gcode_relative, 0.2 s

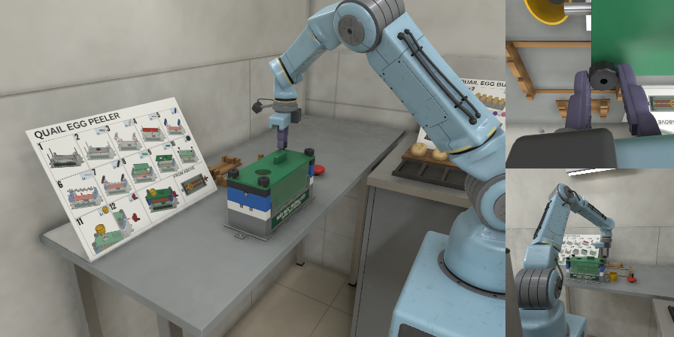R 587 -108 155, 1 0 -100, -20 98 0, 25. Base. Camera 109 755 474, 52 -77 -38, -83 -56 0

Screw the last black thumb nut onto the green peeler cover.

G91 G1 X-5.2 Y1.2 Z-0.1 A0.0 B-0.1 C-24.5 S0.0
